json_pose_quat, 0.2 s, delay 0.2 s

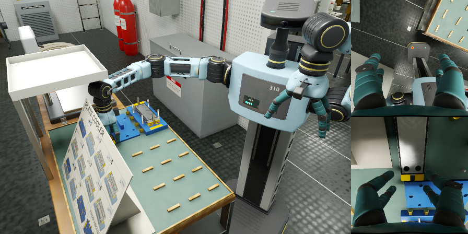R 511 -473 54, -1 1 -100, -37 -93 -1, 60, tips 19 -38 131, 19 38 131, -19 38 131, -19 -38 131. L 373 175 341, 0 0 -100, 0 -100 0, 112, tips 19 66 131, 19 -66 131, -19 -66 131, -19 66 131. Base. Camera 969 270 710, -63 -53 -56, -63 77 -2
{"right": {"position": [0.511, -0.473, 0.054], "rotation": [0.004, -0.982, 0.187, 0.006], "gripper": 0.060, "thumb": [0.019, -0.038, 0.131], "index": [0.019, 0.038, 0.131], "middle": [-0.019, 0.038, 0.131], "ring": [-0.019, -0.038, 0.131]}, "left": {"position": [0.373, 0.175, 0.341], "rotation": [0.001, -1.000, 0.000, 0.001], "gripper": 0.112, "thumb": [0.019, 0.066, 0.131], "index": [0.019, -0.066, 0.131], "middle": [-0.019, -0.066, 0.131], "ring": [-0.019, 0.066, 0.131]}, "base": [0.000, 0.000, 0.000]}

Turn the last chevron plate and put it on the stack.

{"right": {"position": [0.531, -0.490, 0.054], "rotation": [-0.001, -0.985, 0.173, 0.000], "gripper": 0.061, "index": [0.019, 0.039, 0.131], "middle": [-0.019, 0.039, 0.131]}, "left": {"position": [0.372, 0.175, 0.341]}}
